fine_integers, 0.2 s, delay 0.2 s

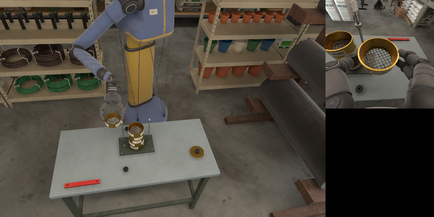R 630 -685 226, 73 -41 -55, -49 -87 1, 97, tips 0 -64 176, 15 56 178, -15 54 178. Base. Camera 1545 -1018 1345, -53 44 -73, 58 81 8
62977,-68470,22642,24800,-6348,13393,9688,0,-6411,17648,1517,5643,17811,-1517,5412,17830,0,0,0

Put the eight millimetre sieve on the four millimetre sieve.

65479,-60249,26857,24660,-6495,13421,8233,0,-4546,17603,1517,4086,17728,-1517,3954,17746,-1,-4,-5
